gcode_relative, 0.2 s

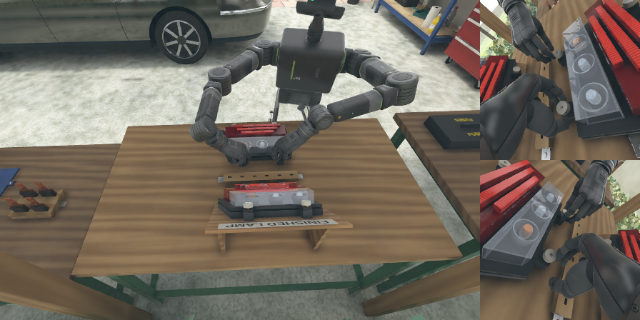R 625 -227 50, 0 5 -100, -22 98 5, 29, tips 15 25 124, 24 69 125, 6 69 125, -10 40 66, -21 39 60. L 556 -56 46, 3 -4 -100, -49 87 -5, 29, tips 14 -26 124, 24 -69 125, 7 -70 126, -10 -40 66, -21 -39 60. Base. Camera 1199 -88 783, -62 -14 -77, -21 98 -1

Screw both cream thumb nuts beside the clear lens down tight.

T1 G91 G1 X0.1 Y-0.6 Z-0.3 A0.0 B0.0 C0.0 S29.1
T2 G91 G1 X0.5 Y-0.4 Z1.4 A0.0 B0.0 C5.8 S29.5
